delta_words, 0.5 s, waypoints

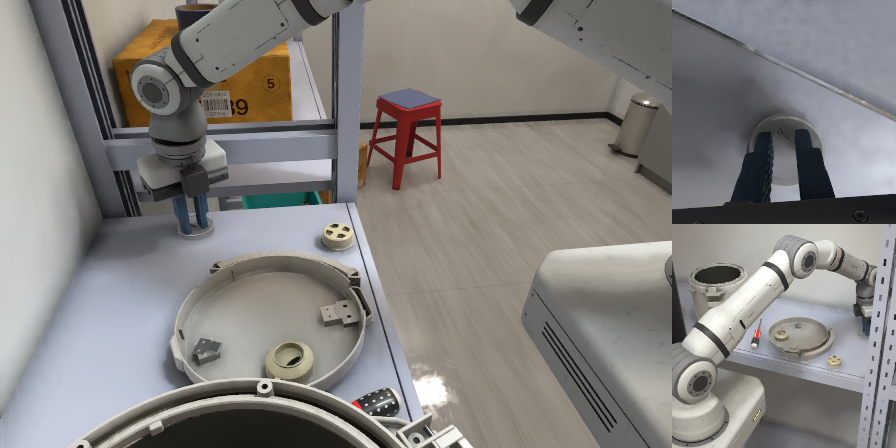R -217 394 574, -6 100 7, 79 0 62, 16. Camera 408, 0 57 82, 100 -1 0

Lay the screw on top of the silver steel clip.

R right 1 away 1 tipaway 0 close 4
